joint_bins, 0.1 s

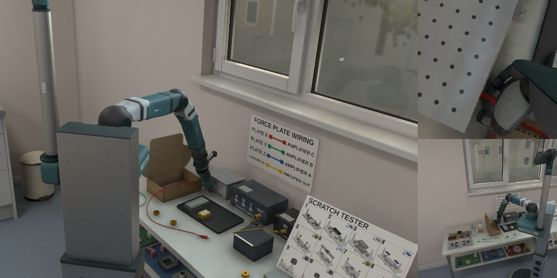R joints 27 82 72 7 126, 634 -273 31, 75 16 -64, -52 -46 -72, 1, tips 16 35 105, 18 57 108, 6 45 63. Torso joints 872. Base. Camera -1269 -472 1012, 93 10 -36, 13 -99 6

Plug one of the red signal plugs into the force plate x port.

128 128 129 127 128 0 128 128 128 128 128 128 128 128 128 128 128 128 128
